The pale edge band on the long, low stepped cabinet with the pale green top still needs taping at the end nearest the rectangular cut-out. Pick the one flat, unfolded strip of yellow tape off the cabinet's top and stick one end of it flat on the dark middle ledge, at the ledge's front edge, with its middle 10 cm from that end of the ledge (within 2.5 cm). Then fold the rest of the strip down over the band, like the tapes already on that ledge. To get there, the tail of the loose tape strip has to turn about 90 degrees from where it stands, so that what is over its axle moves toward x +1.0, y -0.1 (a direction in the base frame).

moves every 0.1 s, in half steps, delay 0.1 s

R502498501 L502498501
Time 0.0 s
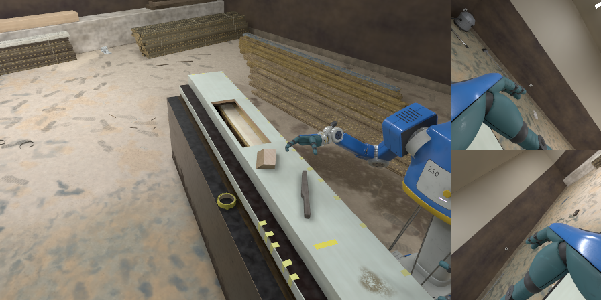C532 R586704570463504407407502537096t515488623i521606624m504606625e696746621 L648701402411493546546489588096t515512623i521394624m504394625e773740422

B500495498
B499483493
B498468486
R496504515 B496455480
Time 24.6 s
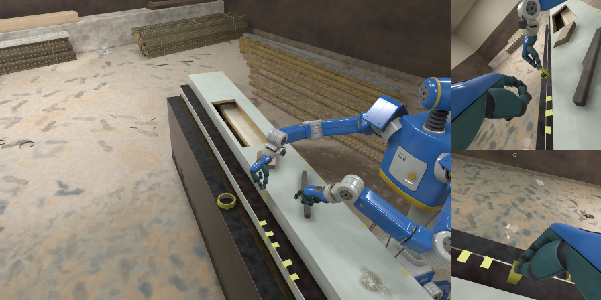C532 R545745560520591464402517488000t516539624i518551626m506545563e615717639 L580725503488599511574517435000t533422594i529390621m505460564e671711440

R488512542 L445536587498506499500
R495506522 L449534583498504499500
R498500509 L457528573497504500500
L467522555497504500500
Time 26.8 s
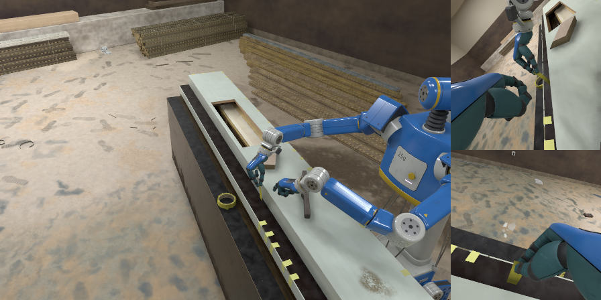C532 R542748568520591464402517488000t516539624i518551626m506545563e618718643 L565736527490599509571514431000t533422594i529390621m505460564e652712461

B500487500
B500483500
B500480500
B500476500
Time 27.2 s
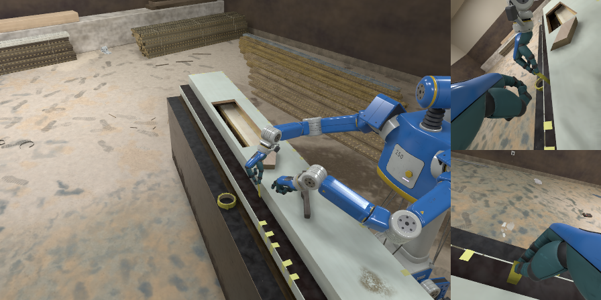C532 R540748573520591465402517488000t516539624i518551626m506545563e616718648 L563736532490599510571514431000t533422594i529390621m505460564e650712466

B500473500
B500469500
B500466500
B500462500
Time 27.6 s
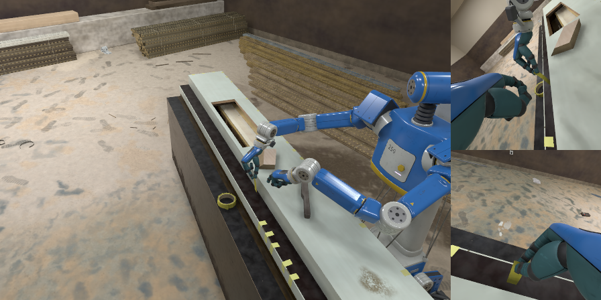C532 R536748585520591464402517488000t516539624i518551626m506545563e611718663 L559736545490599510571514431000t533422594i529390621m505460564e645712481

B500459500
B500456500
B500453500
R502496501 B499450500
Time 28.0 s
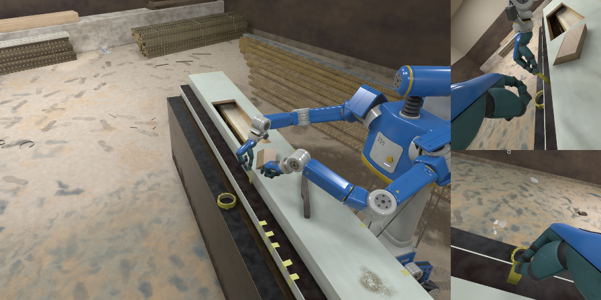C532 R531748600520591464402517488000t516539624i518551626m506545563e606718676 L553736560490599509571514431000t533422594i529390621m505460564e641712494

B499448500
B500444499
B500442499
B500439500
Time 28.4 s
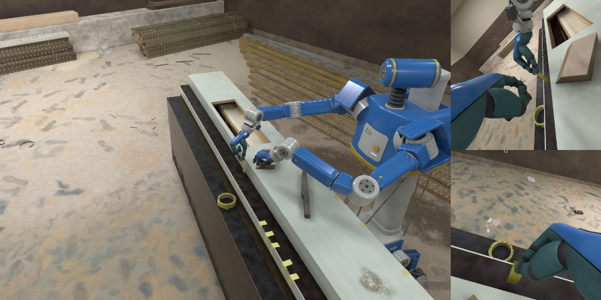C532 R524747622520591464402517488000t516539624i518551626m506545563e599718698 L546736581490599510571514431000t533422594i529390621m505460564e633712516

B500437500
B500436500
B500433500
B500432500
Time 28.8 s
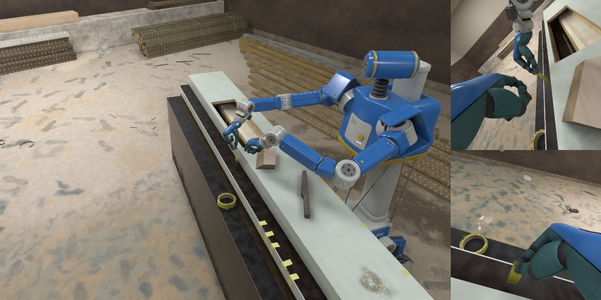C532 R515748648520591464402517488000t516539624i518551626m506545563e590718723 L537736607490599510571514431000t533422594i529390621m505460564e624712542

B500429500
B500429500
B499428500
B499427500
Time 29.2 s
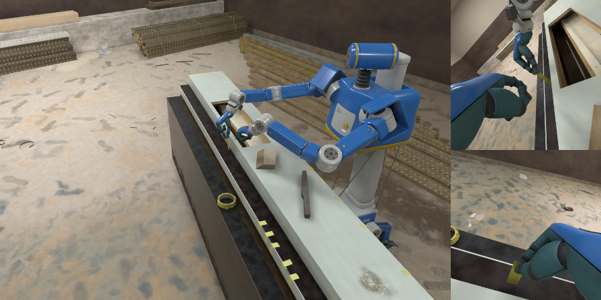C532 R503748681520591464402517488000t516539624i518551626m506545563e578718760 L526736640490599509571514431000t533422594i529390621m505460564e612712578

B500426500
B500424499
B500425499
B500425500
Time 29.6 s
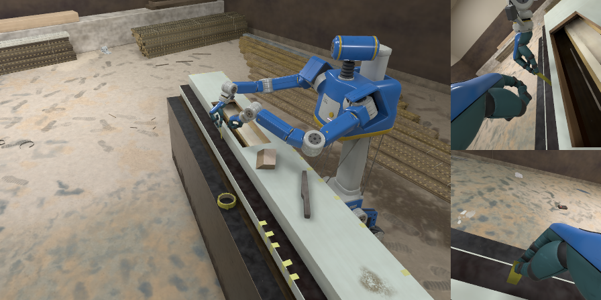C532 R494748708520591464402517488000t516539624i518551626m506545563e570718783 L517736667490599510571514431000t533422594i529390621m505460564e604712602

B500423500
B500424500
B500424500
B500424500
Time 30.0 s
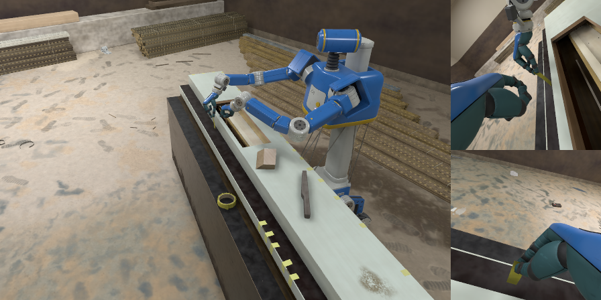C532 R483748740520591464402517488000t516539624i518551626m506545563e559718814 L506736699490599509571514431000t533422594i529390621m505460564e593712633

B499426500
B499426500
B500427500
B500428500
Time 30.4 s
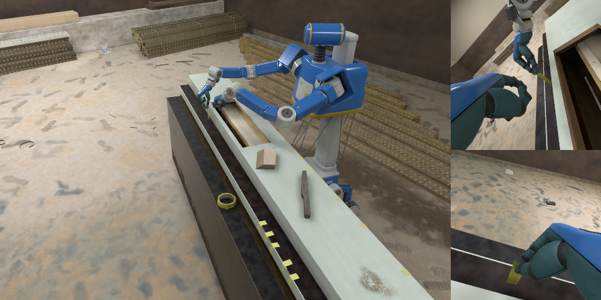C532 R473748771520591464402517488000t516539624i518551626m506545563e549718846 L495736730490599509571513431000t533422594i529390621m505460564e583712664

B500430500
B500432499
B500434499
B500435500
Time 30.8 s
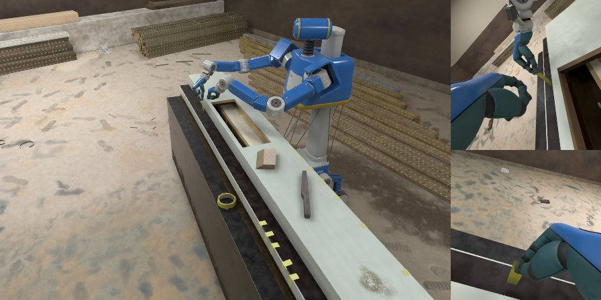C532 R463748800520591464402517488000t516539624i518551626m506545563e539718875 L485736759490599509571513431000t533422594i529390621m505460564e572712693

B500437500
B499440500
B499442500
B500444500
